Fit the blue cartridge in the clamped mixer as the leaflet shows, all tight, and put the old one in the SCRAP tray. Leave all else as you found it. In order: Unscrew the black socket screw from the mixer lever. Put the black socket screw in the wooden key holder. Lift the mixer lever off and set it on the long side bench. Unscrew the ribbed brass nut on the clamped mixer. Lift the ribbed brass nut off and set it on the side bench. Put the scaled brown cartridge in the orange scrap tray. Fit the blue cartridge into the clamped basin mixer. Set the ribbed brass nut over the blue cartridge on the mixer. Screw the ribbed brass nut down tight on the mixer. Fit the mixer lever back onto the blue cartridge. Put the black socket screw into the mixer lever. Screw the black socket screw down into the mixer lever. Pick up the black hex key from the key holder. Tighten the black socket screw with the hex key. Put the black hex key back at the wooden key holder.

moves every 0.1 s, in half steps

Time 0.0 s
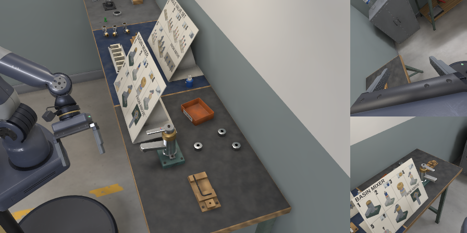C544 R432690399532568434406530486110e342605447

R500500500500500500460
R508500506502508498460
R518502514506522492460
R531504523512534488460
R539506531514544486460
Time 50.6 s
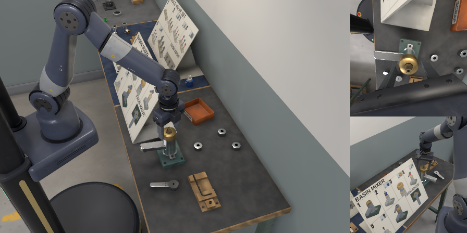C544 R494716451499600500572500569066e430603461

R500526500498500498460
R500518500498502498460
R500506500500502500460
R498498500500500500460
R498498500500500500490
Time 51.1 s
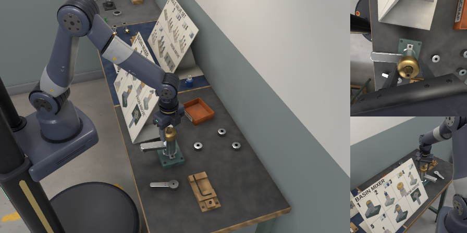C544 R494720450500600500572500569053e432604461

R498498500500500500490
R498498500500500500490
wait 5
R496496500
hold
hold
R496496502500456500500
R496496502502412500500
R496496500502394500500
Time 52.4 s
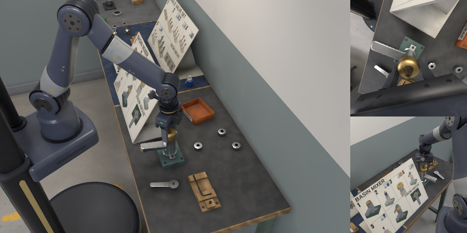C544 R494719451500600500539500592053e432604461

R496496500502394500500
R496496500500392500500
R496496500500394500500
R496496500500392500500
R496496498500392500500
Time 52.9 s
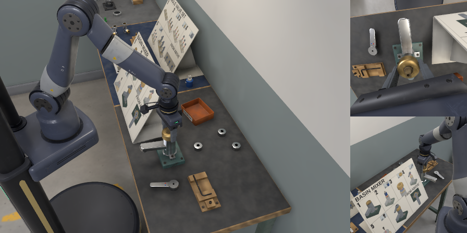C544 R494719451500600500444500583053e432604461

R496496498500394500500
R496496498500394500500
R496496498500392500500
R498496496500392500500
R498496496500392500500
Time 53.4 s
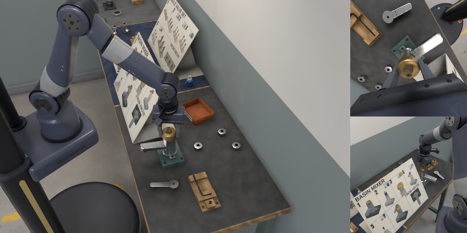C544 R494719451500600500400500499053e432604461

R498496496500394500500
R498496496500392500500
R500496496500390498500
R500496496500394498500
R500496498500398498511
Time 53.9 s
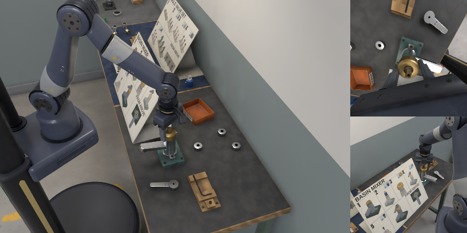C544 R494719451499600500445500416053e432604461

R500496498500436498500
R500498498500476498500
R500500500500496500500
hold
hold
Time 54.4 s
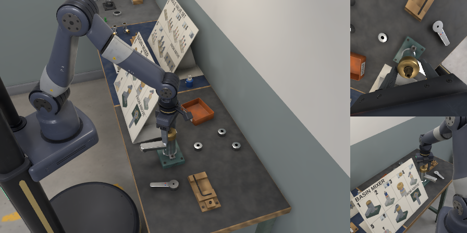C544 R494719451500600500462500407064e432604461

hold
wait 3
R498498500500544500500
R498498500500588500500
R498500500500604500500
R500500500500604500500
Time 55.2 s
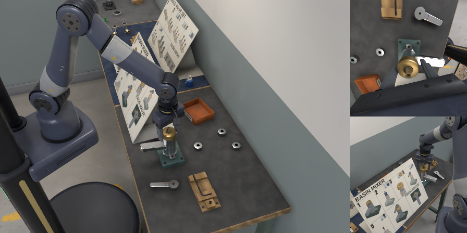C544 R494719451500600500416500446064e432604461

R500500500500604500500
R500498500500606500500
R498498500500606500500
R498500500500606500500
R500500500500606502500
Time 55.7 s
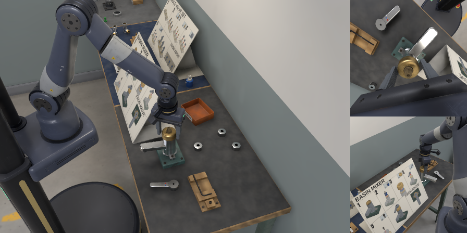C544 R494719451500600500409500541064e431604461

R500500500500604502500
R500498500500604500500
R498498500500604500500
R498500500500604500500
R498500500500606500500
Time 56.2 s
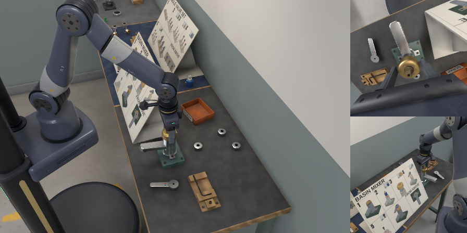C544 R494719451500600500483500599064e432604461

R498500500500606500500
R500498500500606500500
R500498500500604500500
R500500500500598500460
R498500500500564500460
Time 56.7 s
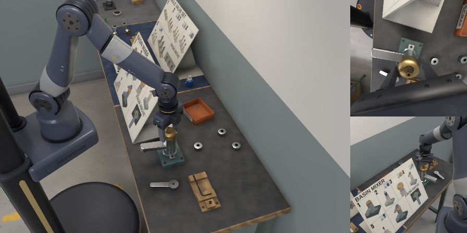C544 R494719450500600500569500572057e432604461

R498500500500524500460
R498498500500504500460
R498498500500500500490
R498498500500500500490
R498498500500498500490
hold
R498498500500500500500
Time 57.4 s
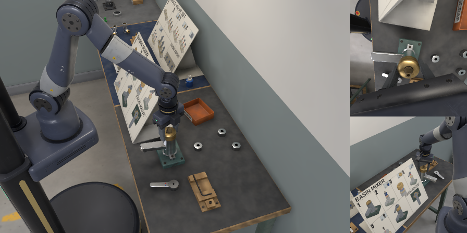C544 R494719451500600500572500569053e432604461

hold
hold
R498498500500456500500
R498498500500412500500
R498498500500396500500
R498498500500394500500
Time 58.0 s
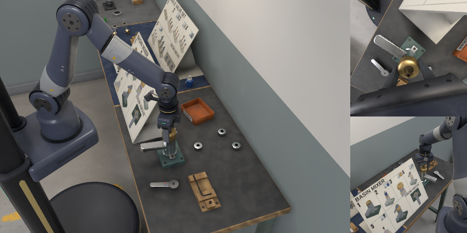C544 R494719451500600500519500598053e432604461

R498498500500396500500
R498498500500396500500
R498498500500392500500
R498498498500394500500
R498498498500394500500
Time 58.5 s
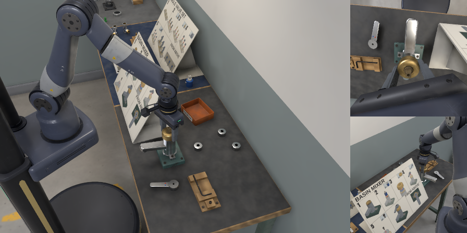C544 R494719451500600500429500570053e432604461

R498498498500392500500
R498498498500394500500
R498498498500394500500
R498498498500396500500
R498498498500394500500
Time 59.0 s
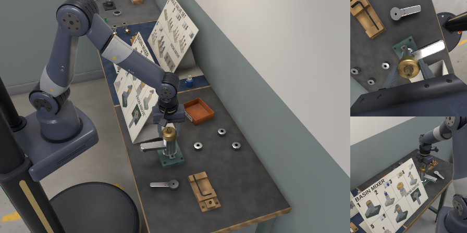C544 R494719451500600500402500479053e432604461

R498498498500392500500
R498498498500394500500
R498498498500392500500
R498498498500402500511
R498498498500438500500
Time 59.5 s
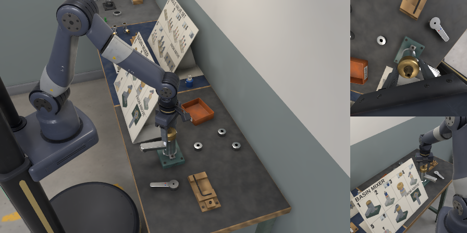C544 R494719451500600500459500409058e432604461

hold
hold
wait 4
R500500502
hold
R500500500
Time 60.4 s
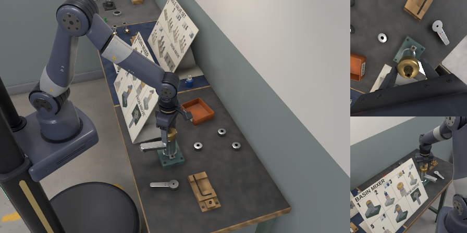C544 R494719451500600500462500408064e432604461

hold
R500500500
hold
R500500500500506500500
R498498500500544500500
R498498500500584500500
R498500500500602500500
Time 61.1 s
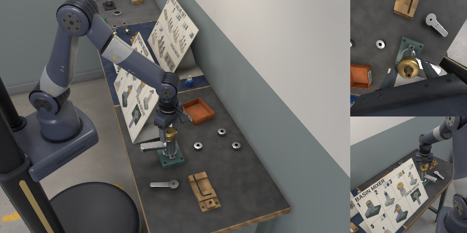C544 R494719451500600500435500424064e432604461

R500500500500604500500
R500500500500606500500
R498498500500606500500
R498498500500608500500
R500500500500606500500
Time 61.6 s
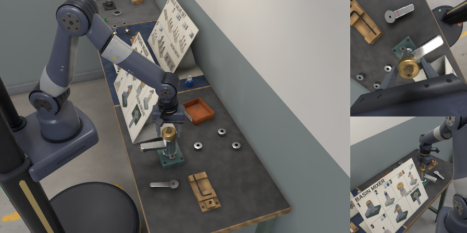C544 R494719451500600500400500504064e432604461

R500500500500604500500
R498500500500606500500
R498498500500606500500
R500498500500604500500
R500498500500606500500
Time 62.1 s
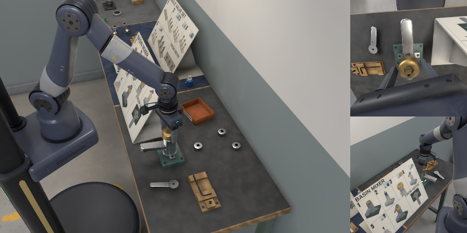C544 R494719450500600500456500590064e432604461

R498500502500604500500
R498500502500606500500
R500500500502606500500
R500500500502608500500
R500500500500600500460
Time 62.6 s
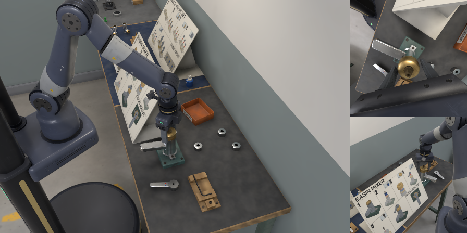C544 R494719451500600500551500586064e432604461

R498498500500562500460
R498498500500524500460
R498498500500504500490
R500498500500500500490
R500498500500500500490
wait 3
